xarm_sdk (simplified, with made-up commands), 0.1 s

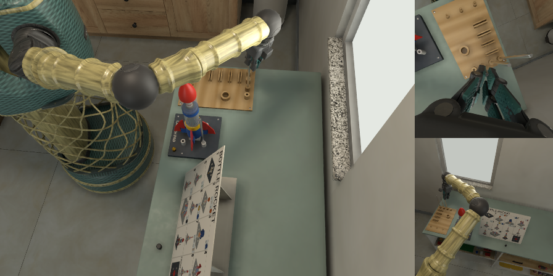R 817 -260 190, -11 17 -98, 83 56 0, 7. Base. Camera 576 -1101 1236, 2 47 -88, 99 -16 -6
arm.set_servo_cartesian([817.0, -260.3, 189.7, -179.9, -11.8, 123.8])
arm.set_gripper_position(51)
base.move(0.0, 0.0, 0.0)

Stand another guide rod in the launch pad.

arm.set_servo_cartesian([817.3, -260.3, 207.3, -180.0, -11.7, 123.9])
arm.set_gripper_position(1)
base.move(0.1, 0.0, 0.0)
